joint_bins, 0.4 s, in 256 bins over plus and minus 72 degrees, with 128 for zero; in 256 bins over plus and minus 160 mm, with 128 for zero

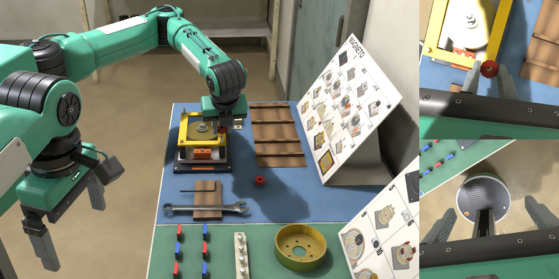R joints 109 40 -81 125 -66 99 -92, 403 -130 284, 0 0 -100, 0 -100 0, 110. L joints 87 70 -89 119 81 -112 163, 451 431 118, -17 37 -91, 91 42 0, 27. Torso joints 580. Base. Camera 730 -471 731, -27 78 -57, 95 31 -2

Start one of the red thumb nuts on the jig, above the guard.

128 128 128 128 128 128 128 255 126 128 127 128 126 130 128 0 128 128 128 128
